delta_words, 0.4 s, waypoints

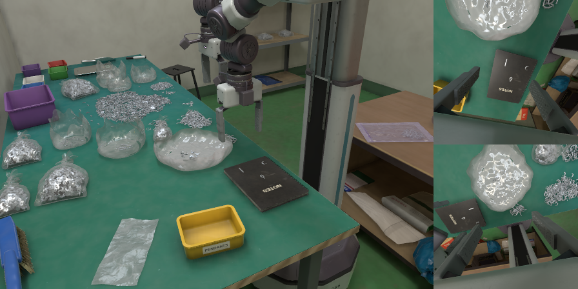R -22 324 961, 0 100 0, -44 0 90, 104. L 44 412 806, 0 100 0, 90 0 44, 104. Camera 1303, -2 49 87, 100 5 0

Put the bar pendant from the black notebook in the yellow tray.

R right 0 tipaway 0 L down 29 tipaway 0 close 40
